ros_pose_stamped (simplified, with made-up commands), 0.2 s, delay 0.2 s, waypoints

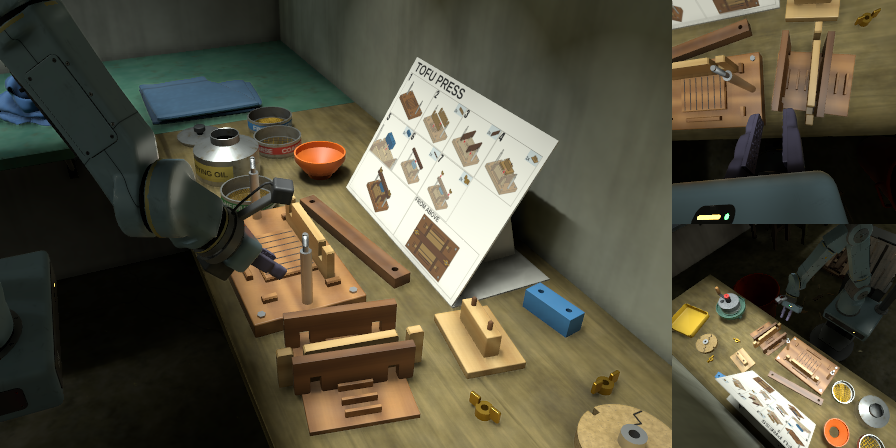R 485 -215 185, 67 8 -73, 11 -99 -1, 24. Camera 310 -851 669, 32 78 -54, 92 -38 0
pose: {position: {x: 0.4855, y: -0.2154, z: 0.1846}, orientation: {x: -0.930, y: -0.052, z: -0.364, w: 0.023}}
gripper: {position: 0.0242}

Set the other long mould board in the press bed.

pose: {position: {x: 0.4572, y: -0.2578, z: 0.1246}, orientation: {x: -0.929, y: 0.060, z: -0.364, w: -0.021}}
